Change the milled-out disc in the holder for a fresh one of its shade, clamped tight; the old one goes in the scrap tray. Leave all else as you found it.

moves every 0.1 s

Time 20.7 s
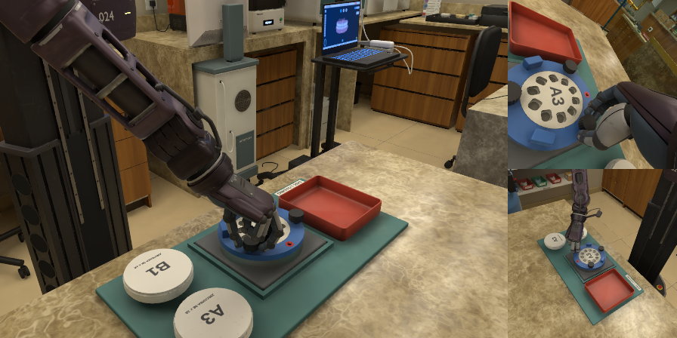C527 R500592369500600500600500495024t513521604i520557605m505557605r492536547l482535542e435496358

Rt499494500r500498505l500499502
Rt499497500i500504500m500504500r500499504l501498505
Ri499500500r500498504l500499503
R500499501500511500500r500499504e494507497
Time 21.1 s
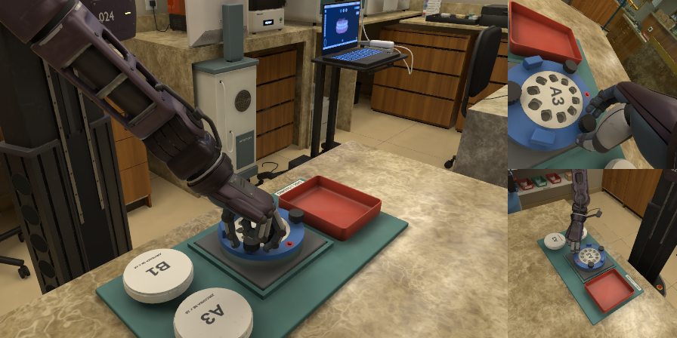C527 R500592369500600500600500494033t513516605i520562606m505562605r492534552l482533546e435496358

R500499501500530500500r500499504l500500501e486522496
R499500502500544500500r500501503e484535496
R498499501500549500500r500500502l501500501e496535502
R499500500499550500500r500500501l500500501
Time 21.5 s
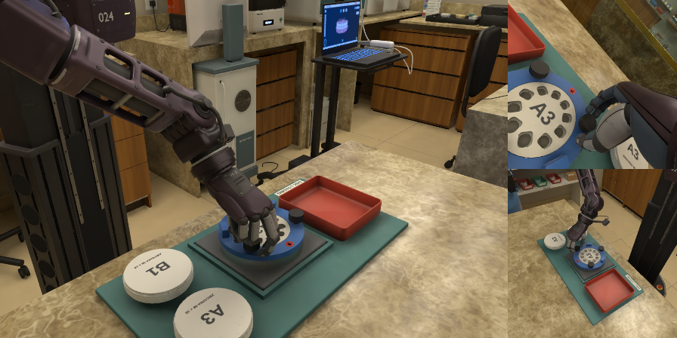C527 R499592369500600501578501437033t513517604i520561606m505562605r492534555l482533547e431508357

R500499501499550500500l500500501e527512513
R501500502500550500500l500500501e535506517
R501499502500550500500l501500502e542494521
R500499501499550501500e547486526
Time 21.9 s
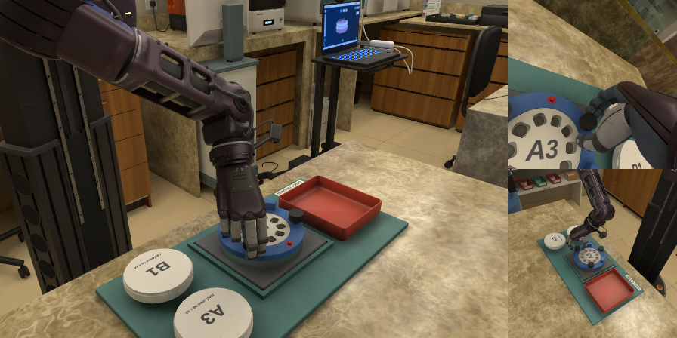C527 R499592370500600502516502401033t513517604i520561606m505562605r492534556l482533549e444511363

R501498500498550501500l500500501e545482529
R501498500499550500500e540484530
R501498500499550500500e536485532
R501497499499550500500e529494529
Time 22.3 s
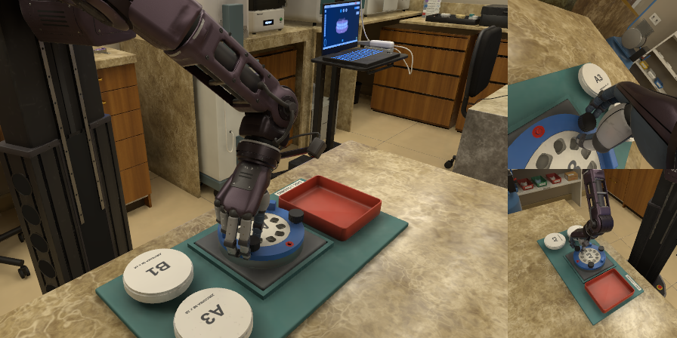C527 R499592370500600501447501415033t513517604i520561606m505562605r492534556l482533550e461504376

R501497499499550500500e524502527
R501498500499539500500e517503522
R501498501499520500500
hold
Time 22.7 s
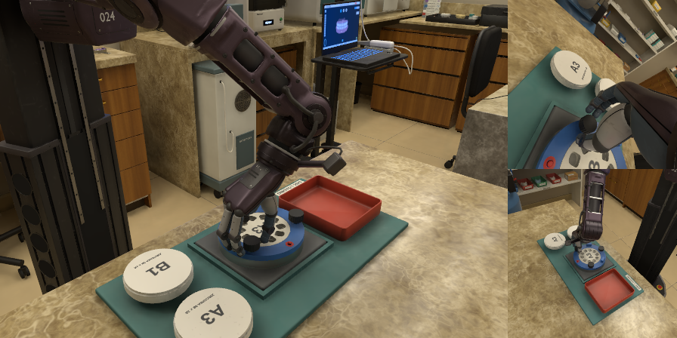C527 R500592369500600500415500447033t513517604i520561606m505562605r492534556l482533550e468505384

hold
hold
Rt500505500i500494500m500495500
R501499502
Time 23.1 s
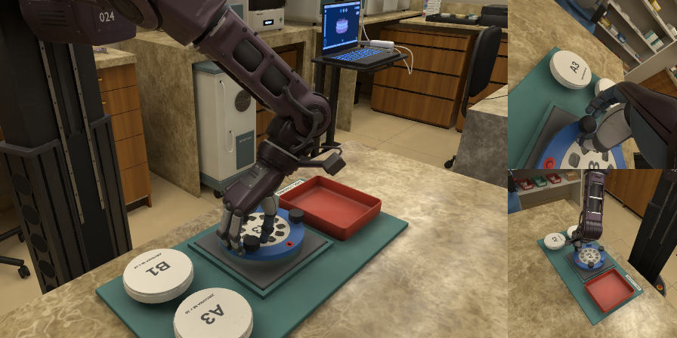C527 R500592369500600500415500447028t513519605i520559606m505560605r492534556l482533550e468505384

Rt500505500i500494500m500495500
Rt500504500i500495500m500495500
Rt500504500m500495500
Rt500501500i500498500m500499500
Rt502520493i499489496m500492496r500500499l500500499
